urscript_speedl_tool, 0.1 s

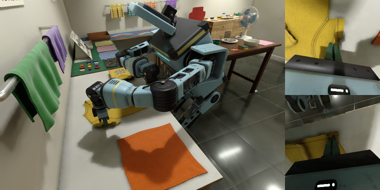R 32 554 735, 1 100 0, 34 -1 -94, 4. L -223 554 555, 1 100 0, 34 0 -94, 4. Base. Camera 1349, -3 56 83, 100 5 0

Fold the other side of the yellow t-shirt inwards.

speedl(in_tool([-0.007, -0.002, -0.020, -0.21, -0.04, -0.08]), a=5) # right
rq_move(255) # right
speedl(in_tool([0.002, -0.011, -0.069, 0.00, 0.00, 0.00]), a=5) # left
rq_move(246) # left
set_base([0.000, 0.000, 0.00])
